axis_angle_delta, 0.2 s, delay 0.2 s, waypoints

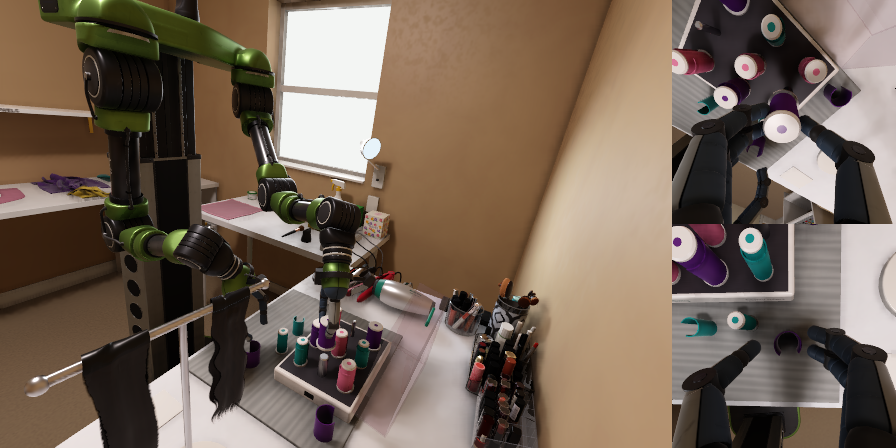R 444 -209 111, 41 0 -91, -1 -100 0, 51, tips 0 -35 145, 12 34 147, -12 33 146. L 622 -185 176, -2 2 -100, 50 -87 -2, 29, tips 0 23 145, 12 -23 146, -12 -23 146. Base. Camera 811 -703 593, -34 88 -32, 91 40 12

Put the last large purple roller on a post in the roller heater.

right position: -0.4 0.0 -0.3; rotation: 0.12 -0.13 0.98 0.8; gripper: 5.2; thumb: 0.0 0.0 0.0; index: 0.0 0.0 0.0; middle: 0.0 0.0 0.0
left position: 0.1 -0.7 -2.0; rotation: -0.69 -0.72 0.05 0.5; gripper: 1.5; thumb: 0.0 -1.0 -0.3; index: 0.0 0.7 -0.2; middle: 0.0 0.8 -0.2
base: 0.0 0.0 0.0
